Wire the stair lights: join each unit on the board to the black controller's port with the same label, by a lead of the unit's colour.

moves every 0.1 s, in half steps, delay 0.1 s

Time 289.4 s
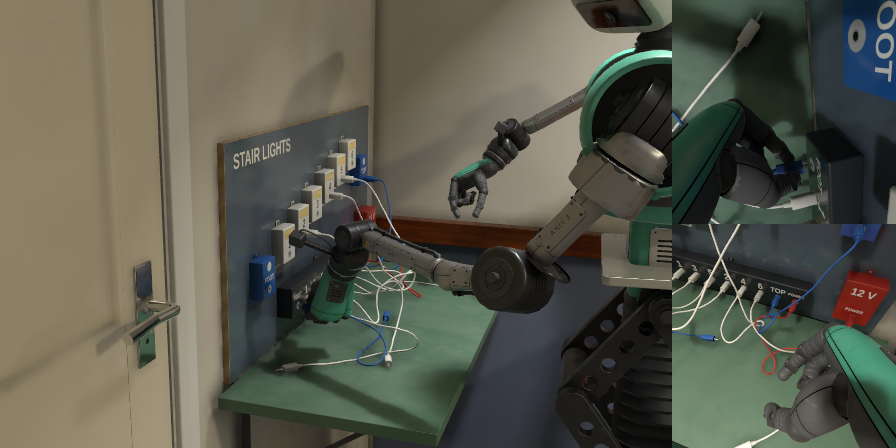C514 R576601695493585449406510531015t515526624i515568626m506544574r490540566l479539560e668516681 L487631617469544585511413549002t514466625i516443627m507455565r490457557l478459552e564589528

L494498501500498498500t503480493i504521492
L492496503499498494500t504472489i505528487m500500499
L489494507499498494500t505470487i505531484r500499499
L487494509499498494500t506468485i504535481m500500498l500500499e477480508
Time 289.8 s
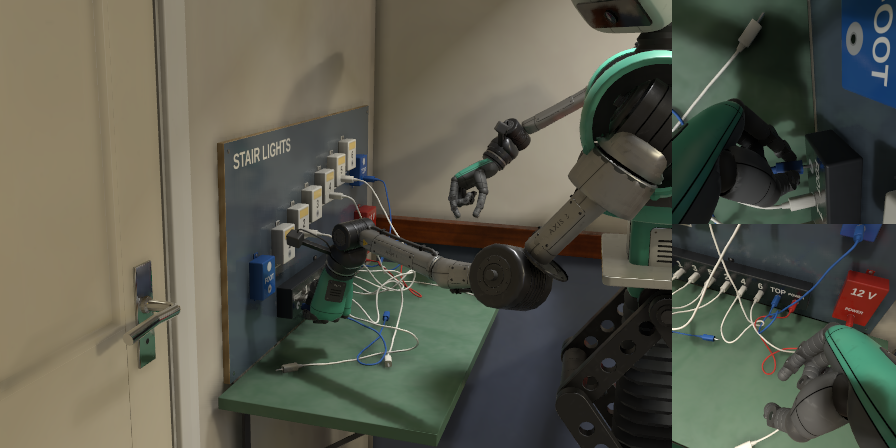C514 R576601695493586449406510531015t515526624i515568626m506544574r490540566l479539560e668516681 L487631617470546584508414550000t513464624i517443627m507455564r490458558l478459552e563588530

L487494509r500499498e476480504
L487496507t507468485i506534482e480484502
L485496509
L483496510
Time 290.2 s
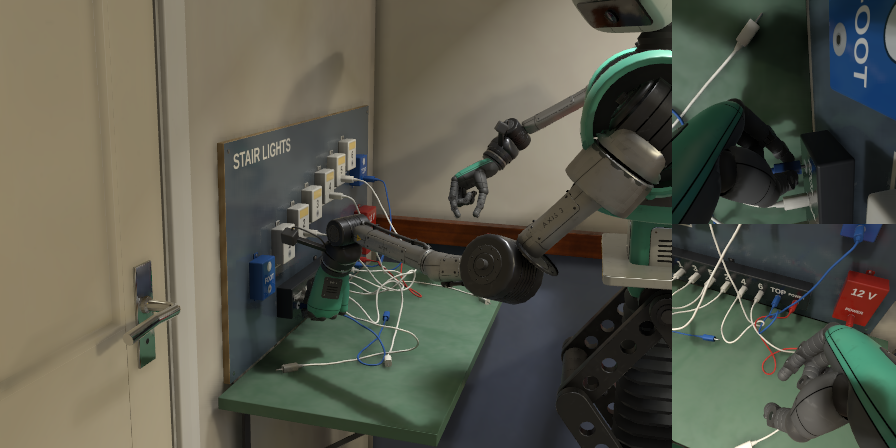C514 R576600695492586449406510531015t515526624i515568626m506544574r490540566l479539560e668515681 L485631618470547583505414550000t512463624i516443627m507455563r490457556l478459551e560585530

L481496512
L481496512
Lt507469486
L483496510
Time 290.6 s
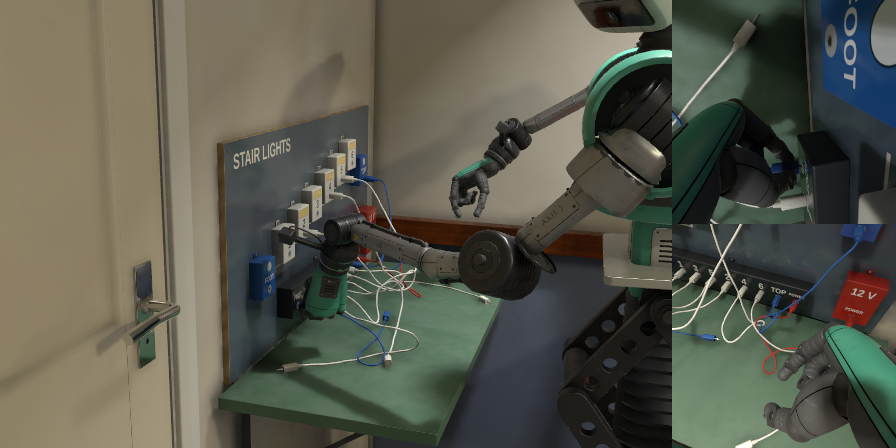C514 R576600695492586449406510531015t515526624i515568626m506544574r490540566l479539560e668515681 L485630618471547583505414551000t511463624i516442627m507455563r490457556l478459551e559584531

hold
hold
L493498505t507477491i505527488
L500500502t502492498i501510497
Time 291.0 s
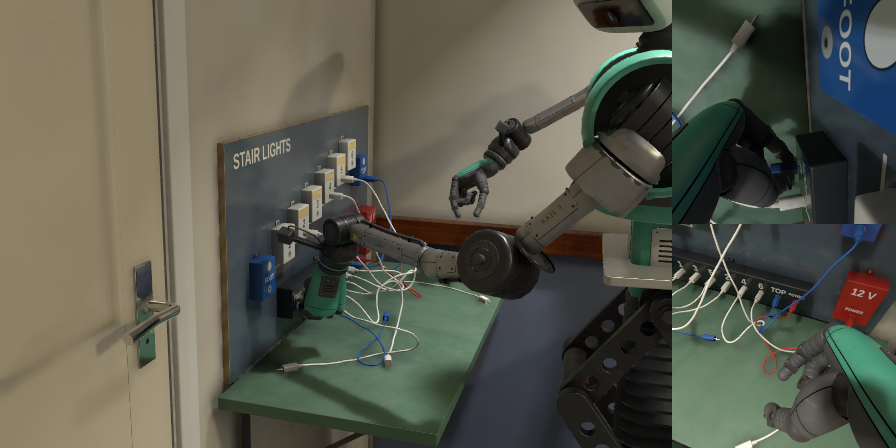C514 R576600695492586449406510531015t515526624i515568626m506544574r490540566l479539560e668515681 L485630618471547583505414550000t509462624i516442627m507455563r490457556l478459551e559584530

L504502500t500501500i500499500
L508502499t500501500i500499500
L516504498501502506500t500501500i500499500
L528506497503504512500t500501499i500498499
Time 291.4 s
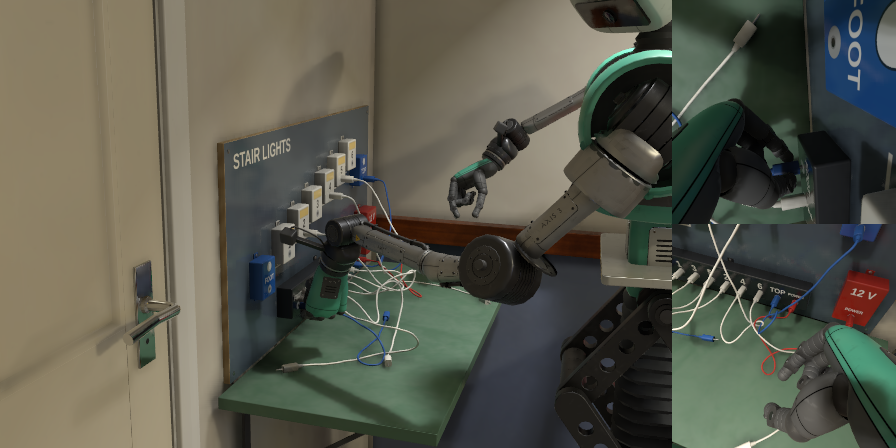C514 R576601695493585449406511531015t515526624i515568626m506544574r490540566l479539560e667515681 L486631618470546584507414550003t510466624i516440627m507455563r490457556l478459551e561587528

L533506495504506516500t500504499i499494499m500500502r500501501l500501501
L531504495505504515500t503508500i499492499m500499504r500500503l501501504
L518502498505502509500t504506500i499495499m500500505r500501504l501501503
Lt504502501i500499500m500502507r500502507l501501505
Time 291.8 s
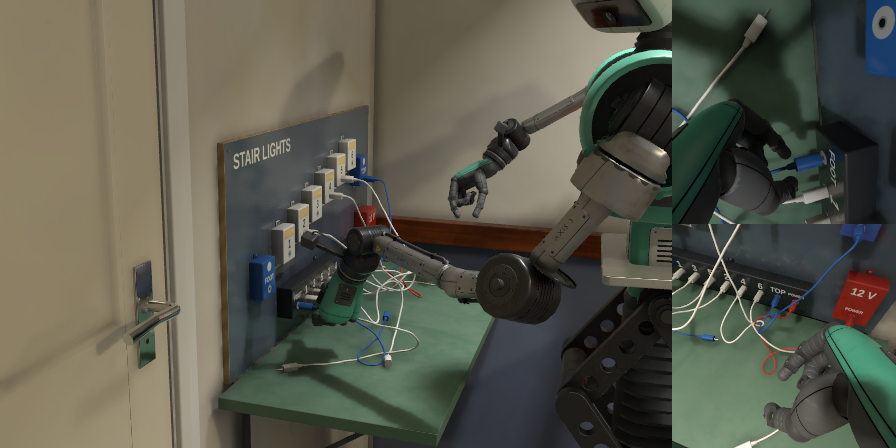C514 R576601695493585449406510531015t515526624i515568626m506544574r490540566l479539560e668516681 L492631617468540586517413547013t512472624i515434626m507455567r490458559l478460554e566592523

L500500500i500501500l500501504
Lr500501504l500501504
Lt501497500i500504500m499500503r500500503l500500503
L498498500498500500500t501494500i501506500
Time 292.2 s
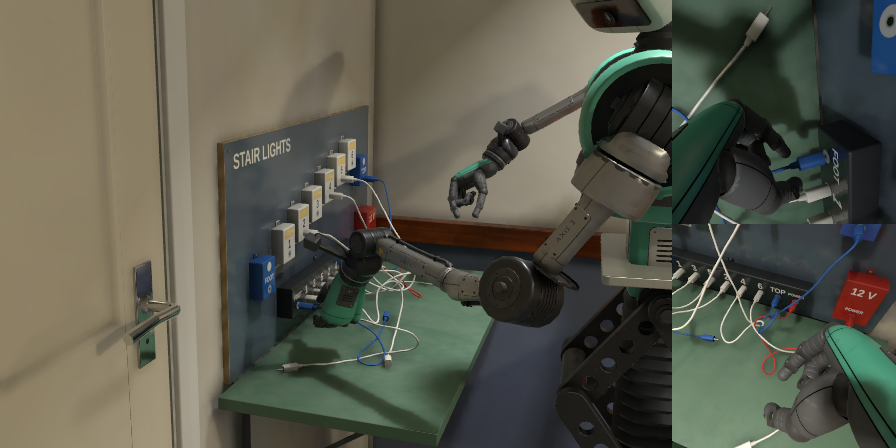C514 R576601695493585449406511531015t515526624i515568626m506544574r490540566l479539560e668515681 L492632617468539586517413546010t514471625i515435626m507457572r490460565l478461559e566592523

L496496502i501507500
Lt501495500i501507500
L498500500t500495500i500506500
Lt500495500i501507500
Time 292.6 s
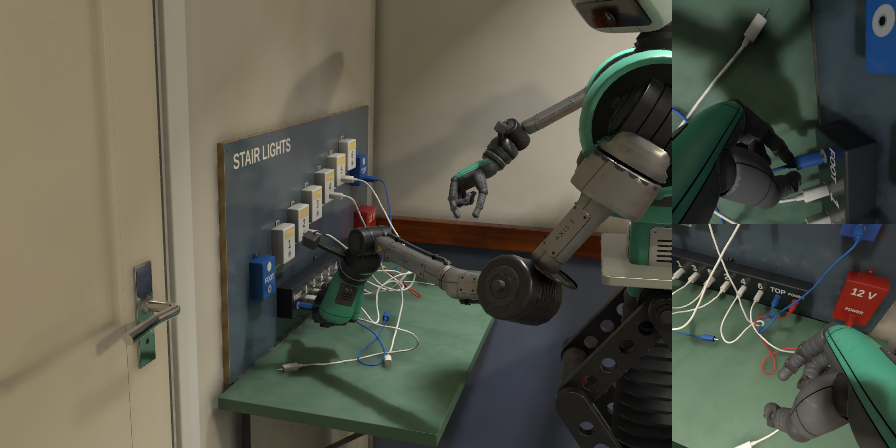C514 R576601695493585449406511531015t515526624i515568626m506544574r490540566l479539560e668515681 L491631617468540586517413547000t515464625i516443626m506457574r490460566l478461560e566591523

Lt500495500i501506499
Lt500497499i501505498
Lt501489496i502513495m500500498r500500498l501500498
L496498502t501482494i503519493m501500497r500500497
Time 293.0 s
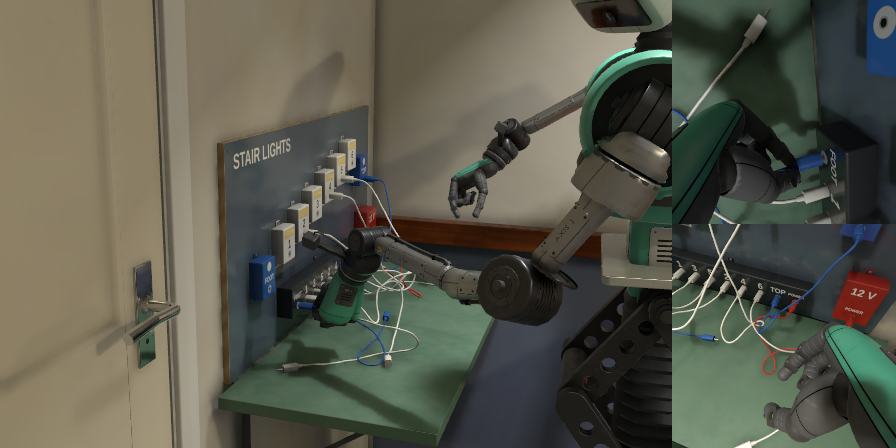C514 R576601695493585449406511531015t515526624i515568626m506544574r490540566l479539560e668515681 L491631617468540586517413547000t515463625i516446626m506457574r490460566l479461559e566591523

L492498503t501481493i503520493l501500497
L488496503t502481493i504520492m500500497r500500497
L485492505500500500500t503480492i504522490m500500497r500500497l501500498
L481490506m500500497l500500498
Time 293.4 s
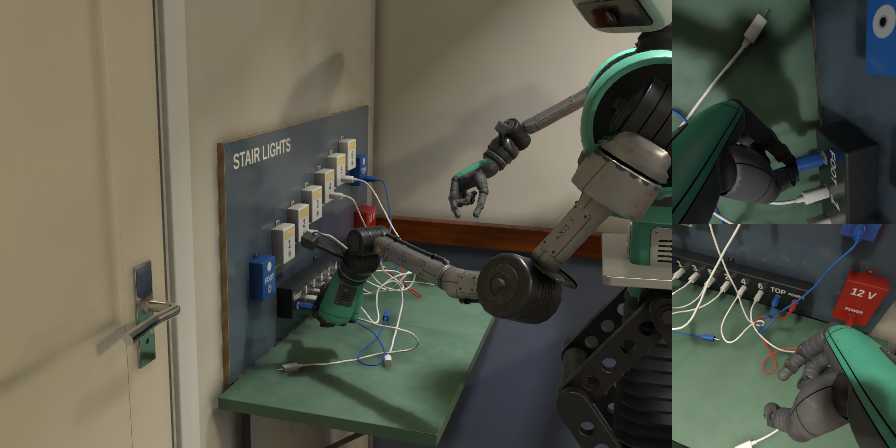C514 R576601695492586449406510531015t515526624i515568626m506544574r490540566l479539560e668515681 L491631617469541586516413547000t514461624i516446626m506457569r490460562l479461556e565591524

L479492508m500500497r500500497l500500498
L479492508i504523491m500500497l500500498
L479490508
Lm500500497r499499497l500499498
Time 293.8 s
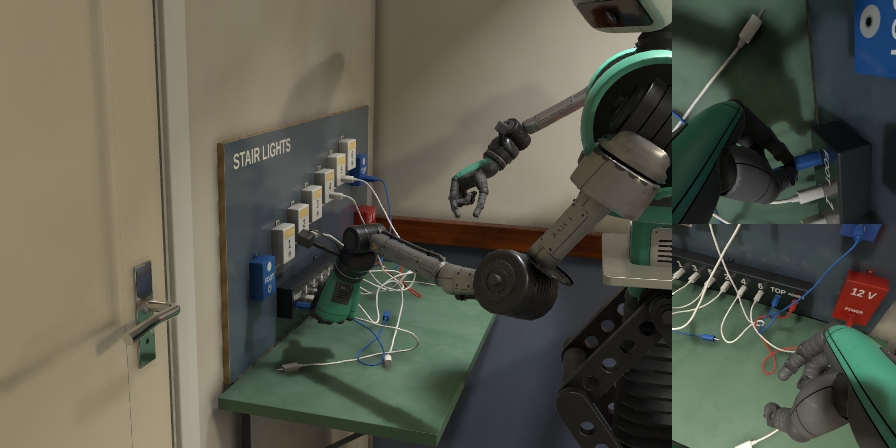C514 R576600695492586449406510531015t515526624i515568626m506544574r490540566l479539560e668515681 L490631617469542585516414548000t514460624i516445627m506457566r491460559l479460554e564590525

hold
hold
L479490508t503482493i504523491m500499499r500499499l500499499
L479488508t503484494i504521492l500499499
Li504520492m500498499r500499499l500499499
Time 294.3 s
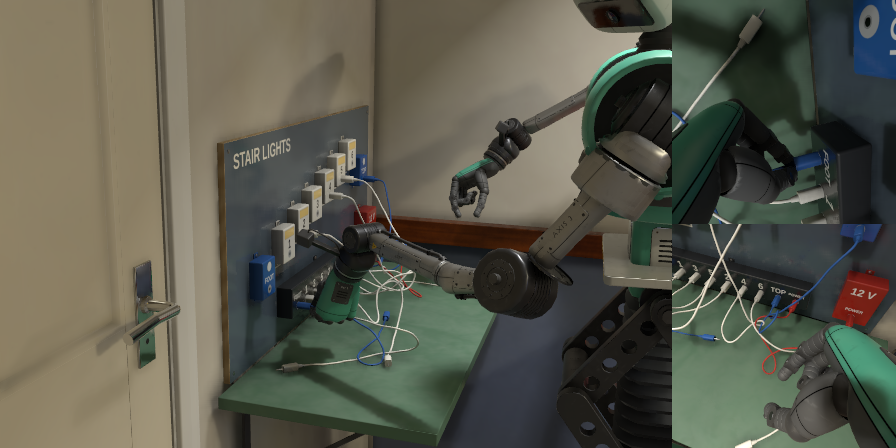C514 R576600695492586449406510531015t515526624i515568626m506544574r490540566l479539560e668515681 L490631617469542585515414548000t513460624i516445627m506456563r490458557l478459552e564590525

L481490508t503485495r500499499
L489494505t503486495i503520493
L498498500
L504502498i504520493r500499500
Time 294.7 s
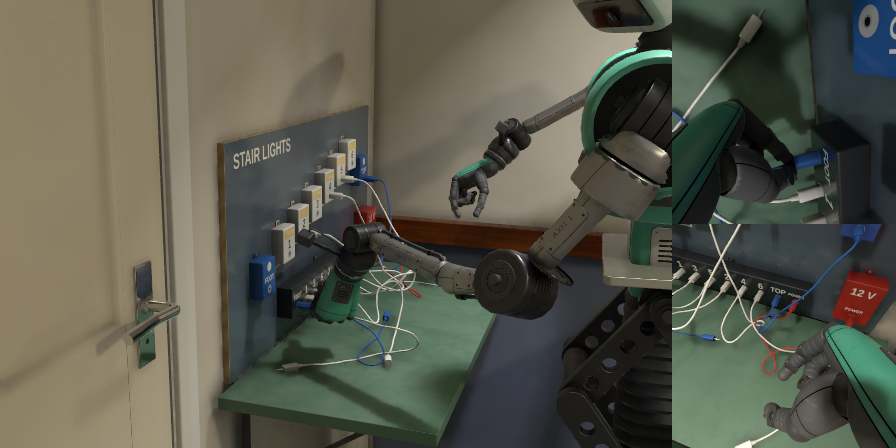C514 R576601695492585449406510531015t515526624i515568626m506544574r490540566l479539560e668515681 L490631617469541586516414548000t514460624i516445627m506454563r490458556l478458551e565590525

L506502497
hold
hold
L500496500
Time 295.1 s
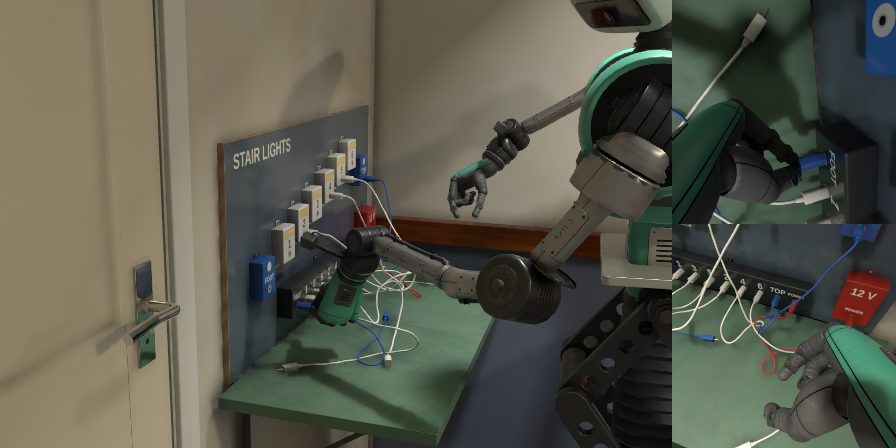C514 R576601695493585449406511531015t515526624i515568626m506544574r490540566l479539560e667515681 L491632617469541586516413547000t517462625i521447626m506454563r490457556l478458551e566591524

hold
R500500498500498500500 Lt499485495i497516494
R502508498500492502500 Lt499491497i497510496m500501503r500501502l500501501
R504518496500486504500 L502496498t499502499i498497499m500501506r500502506l501503503e495498491
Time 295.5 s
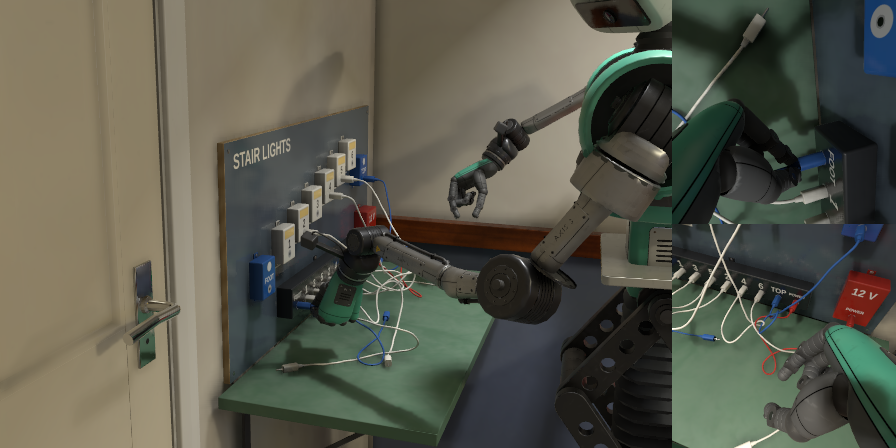C514 R576601695494585448405510529015t515526624i515568626m506544574r490540566l479539560e667516681 L491631617468541586517413547000t516462625i516447626m506455563r490457556l478458551e566591524

R507528495498478504500 L504496496t499510500i498486500m500501509r500502505l501502507
R509538493498470504500 L505494492t499511500i498483500m500500506r500502507l501501506
R511544491495466506500 L508484479t499510500i498487499m500501505r500501505l500500504
R509544491495466506500 L512470461498504500500t500504500i500496499m500501503r500501503
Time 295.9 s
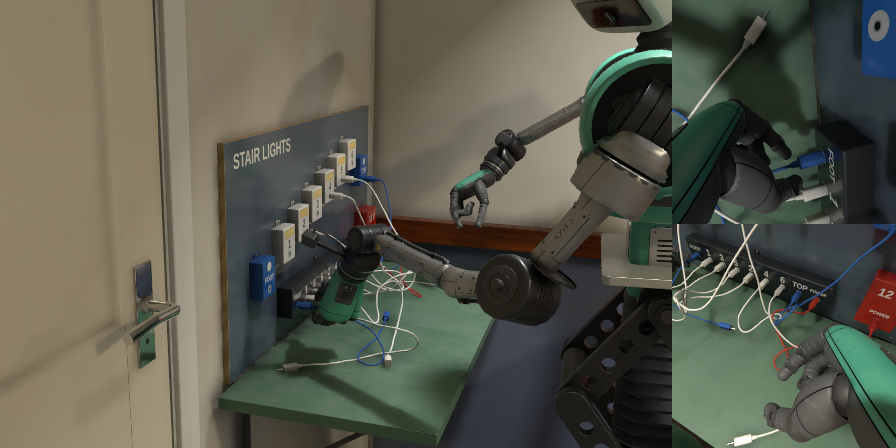C514 R578609693501584446401507509015t515526624i515568626m506544574r490540566l479539560e663524684 L492629615468541586517413547014t515473625i515432626m507456572r490460565l479461558e566592521

R509544491496466504500 L515454431490512503500m500500502r500500502l500500501
R509546491496466504500 L517444405483522506500i500502500m500500501
R509552491496468504500 L515444389477532512500
R509554491496468504500 L509450382470540515500e482476392
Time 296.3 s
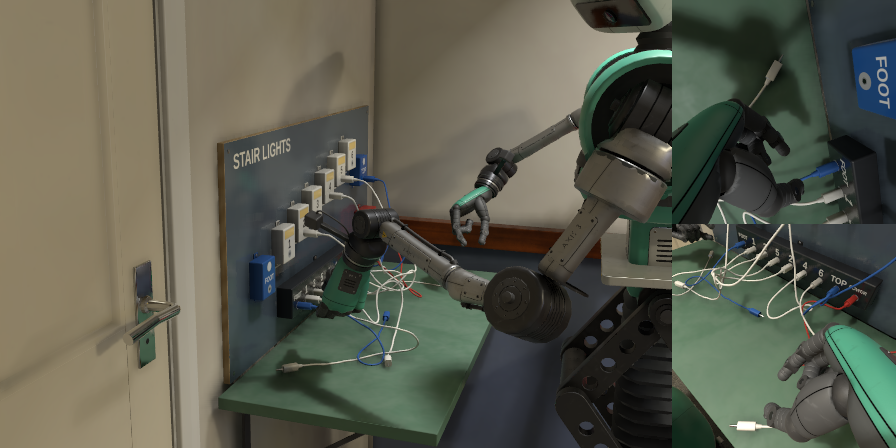C514 R580619691512582444401503484015t515526624i515568626m506544574r490540566l479539560e656534687 L495619597478548585528420553015t515474625i515432625m507457574r490460566l479461559e565592505

R509558491496470504500 L505456380468546521500
R507560493498474502500 L505458380468550523500
R505556494498482502500 L507462380469552525500
R502550496498488500500 L508462378471554529500
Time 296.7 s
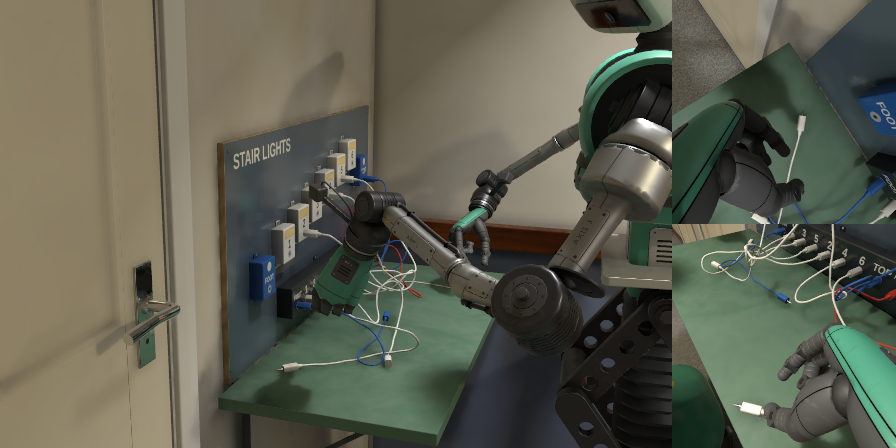C514 R582631690520581445406500466015t515526624i515568626m506544574r490540566l479539560e647545687 L496611571496565576559440554014t515474625i515433625m507457574r490460566l479461559e563584481

R502538498500492500500 L510464378475554532500e528424374
R502524498 L511466381479552532500
R500512500 L511468385485550531500
L510470394487546529500
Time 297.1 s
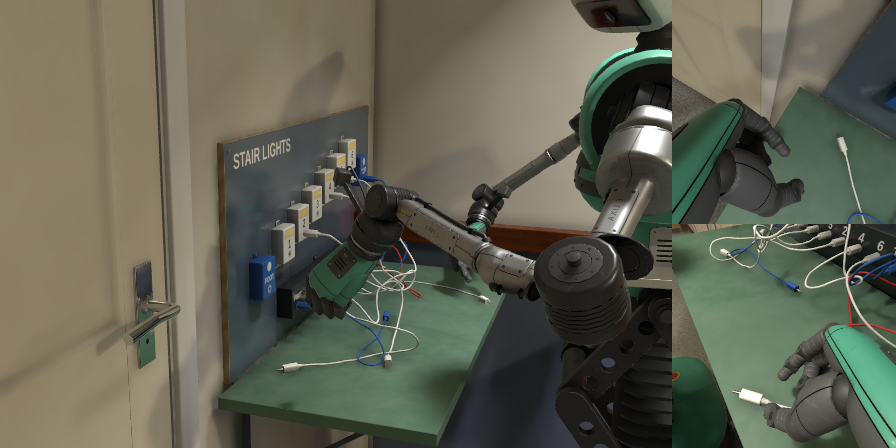C514 R582638689522581445407500463015t515526624i515568626m506544574r490540566l479539560e644549686 L498604545506576565588465533014t515474625i515433625m507457574r490460566l479461559e571565455

L508474414492538525500
L508482436494530520500
L505490466499518510500
L501494490500506504500
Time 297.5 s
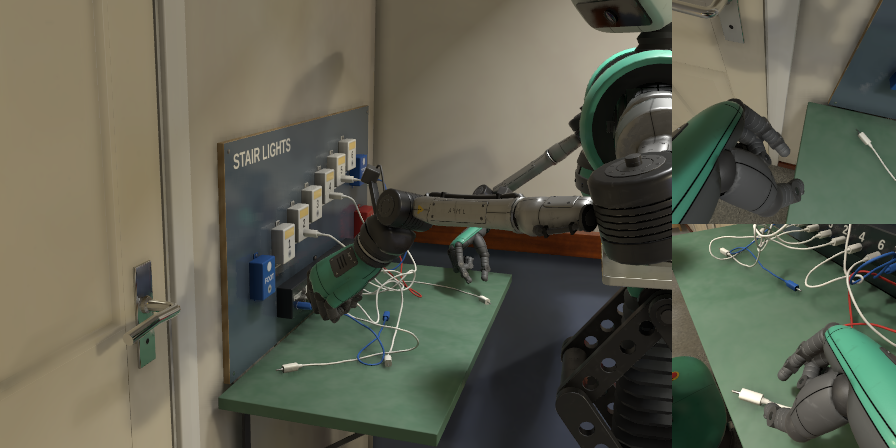C514 R582638689522581446407500463015t515526624i515568626m506544574r490540566l479539560e644549686 L499600531508580560597480514014t515474625i515433625m507457574r490460566l479461559e576539443

hold
hold
hold
hold
R507510485t500501500i500497499
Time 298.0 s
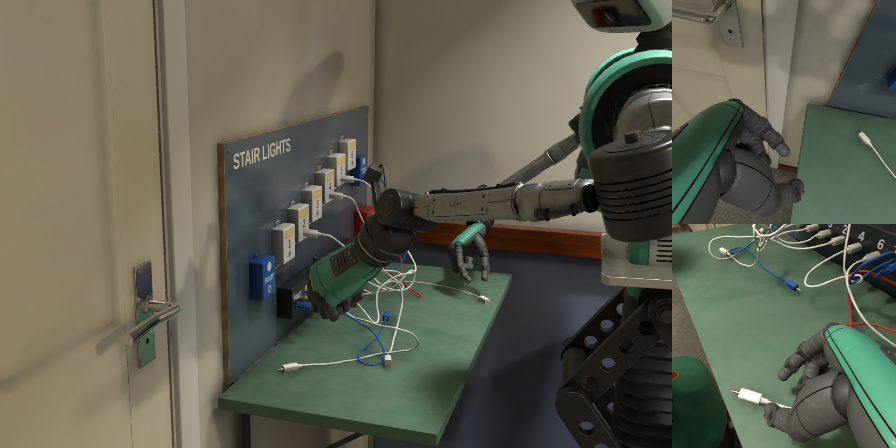C514 R582638689522581446407500463015t515526624i515568626m506544574r490540566l479539560e644549686 L499599531507580560597480514014t515474625i515433625m507457574r490460566l479461559e576538443

R513522469498500500500t500506499i501492498m500499499r500500499l500500499
R516536463t500501500i500498500m500499501l501500500
R513540467t500505499i500496499m500500499l500500499
R510534479t500499501i500503501m500500501l500500501
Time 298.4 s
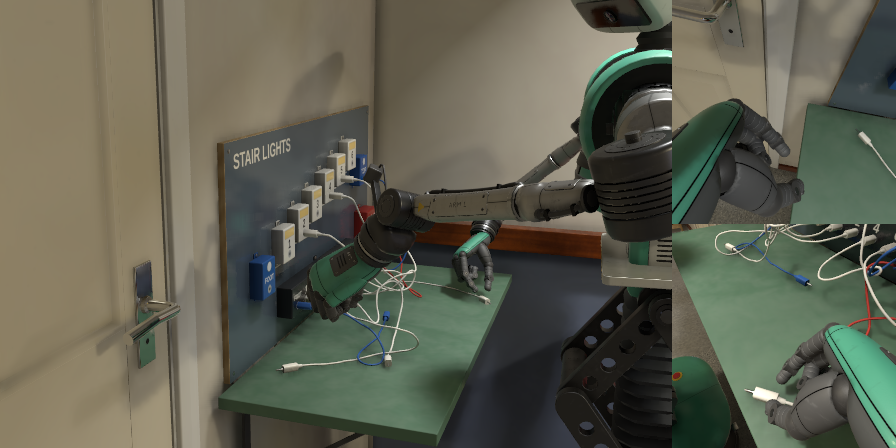C514 R585644683522580445407500463009t515529624i515563625m506543574r490540566l479539559e645551686 L499599531507580560597480514014t515474625i515433625m507457574r490460566l479461559e576538443

R505522490
R500510498r500500501
Ri499501500
hold
Rt498499500
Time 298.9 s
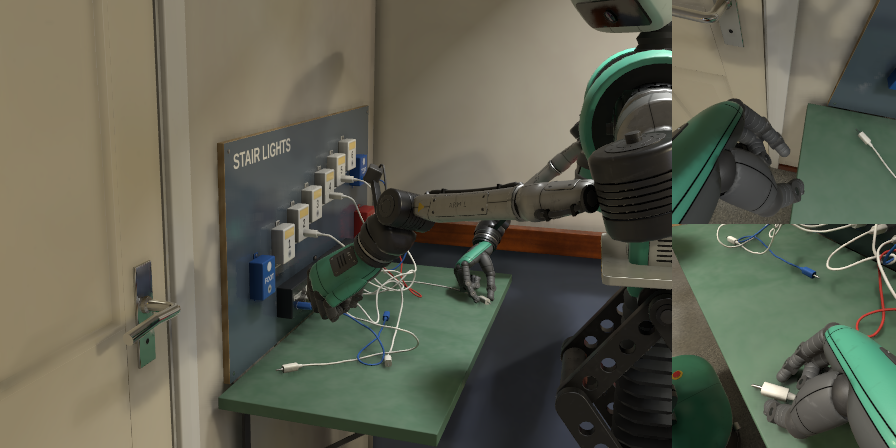C514 R585647681522580445407500463011t516529625i515565625m506543574r490540566l479539560e645552685 L499599531507580560597480514014t515474625i515433625m507457574r490460566l479461559e576538443

Rt499503500i500497500
R502504500t499506500i500495500
R502506500
Rt499506500i501495500
R502504500t498506500i500495500
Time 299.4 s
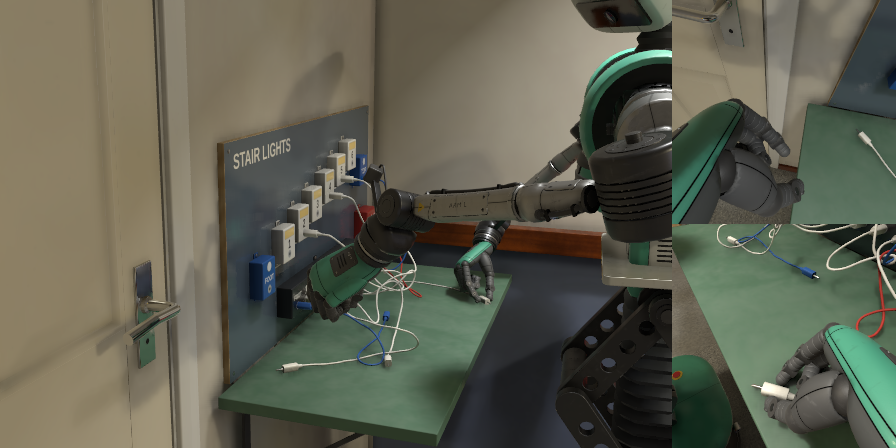C514 R585647681522580445407500463005t517533625i515562626m506543574r490540566l479539560e645552685 L499599530507580560597480514014t515474625i515433625m507457574r490460566l479461559e576538443

Rt498506499i500494500
Rt498503499i500497499
Rt499508497i501493497m500500499r500500499l500500499
Rt500513495i502488495m500500497r500500497l501500497
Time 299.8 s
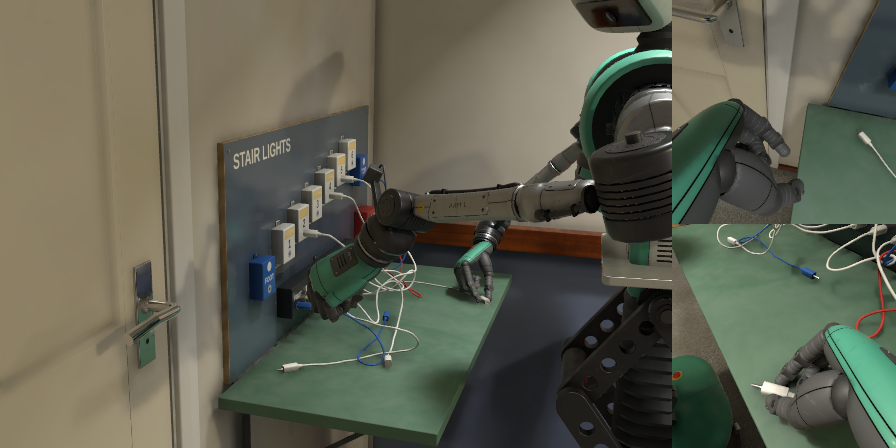C514 R585647682522580445407500463001t517535625i516559626m506543574r490540566l479539560e645552685 L499599530507580560597480514014t515474625i515433625m507457574r490460566l479461559e576538443

Rt500516494i503485494
Rm500500497r500500497l501501497
Ri502486495m500500497r500500497l501500497
Rm500500497r500500497
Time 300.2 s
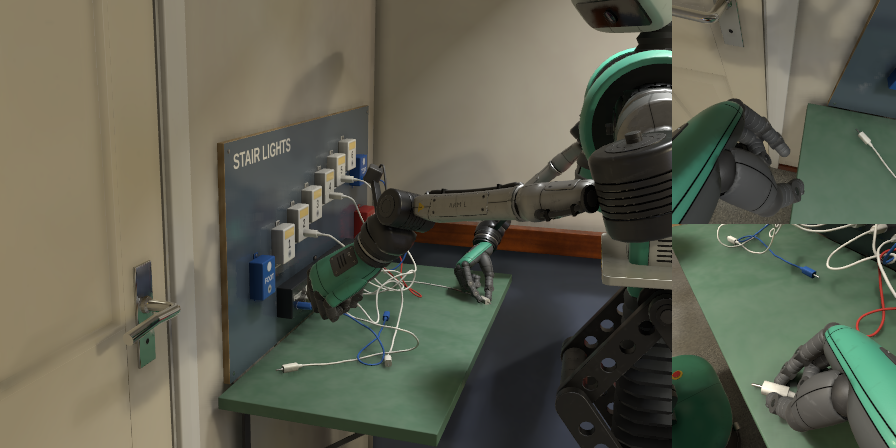C514 R585647682522580445407500463000t517536624i516558625m506544570r490540562l479539556e645552685 L499599531507580560597480514014t515474625i515433625m507457574r490460566l479461559e576538443

R500500500m500500497r500500497l500500498
R500488502
R496468504502502498500m500500497r500501497l500500498
R483436510509512485500t500510497i502490497m500500497l500501498
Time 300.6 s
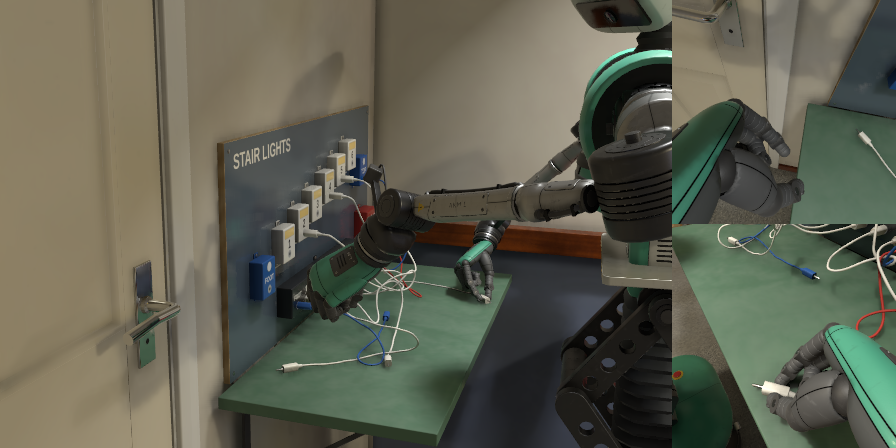C514 R585644682522581445407501463000t516536624i516559625m506544567r491540559l479539554e646550686 L499599531507580560597480514014t515474625i515433625m507457574r490460566l479461559e576538443

R471412513517522469500t500506498i501493498m500500497
R463422513520530458500t500507498m500501498r499501499 L500500498
R457446510521534452500t500509498i501491497l500501499
R451460511517542449500t501510497i502489497m500501499r499501499
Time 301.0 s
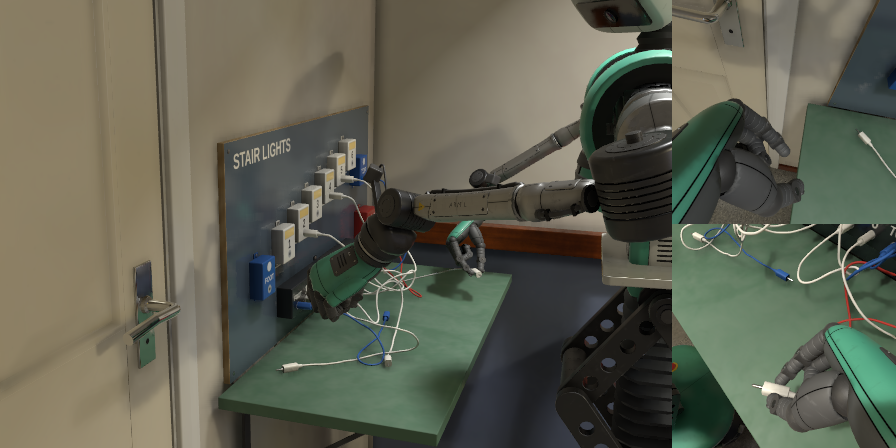C514 R578629685535579450406531484001t516536624i516559626m507545564r490541557l479541552e649540687 L499599530507580560597480514014t515474625i515433625m507457574r490460566l479461559e576538443

R448460517513548453500t501512496i502488496r500501499l500501499
R448454517504554460500t501513495i502487495m500500499r500501499
R450448519499560468500t501514495i502485494r500502499
R452442520494564477500
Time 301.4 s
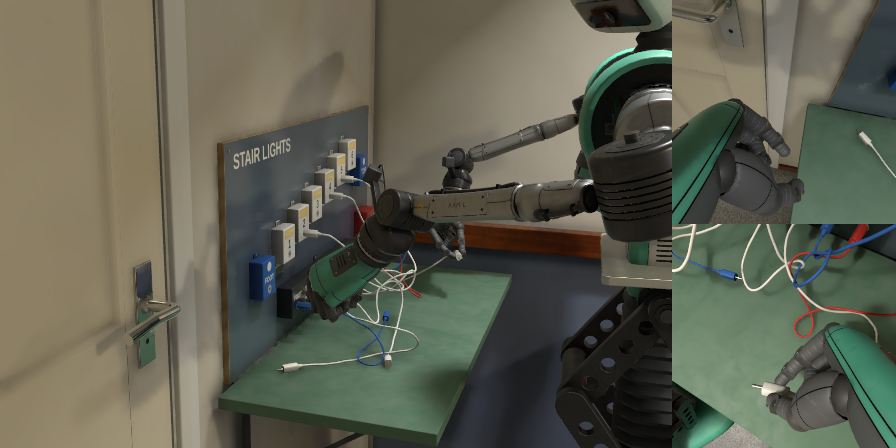C514 R567619688537570439421558519001t516536624i516558625m507545563r490542556l478542551e644541688 L499600531508580560597480514014t515474625i515433625m507457574r490460566l479461559e576538443

R452440520492566483500
R454438518491568489500t501512496i502488496
R456438516493568493500t500508498i501492498
R458438516492568497500t500507498i501494498r500500501
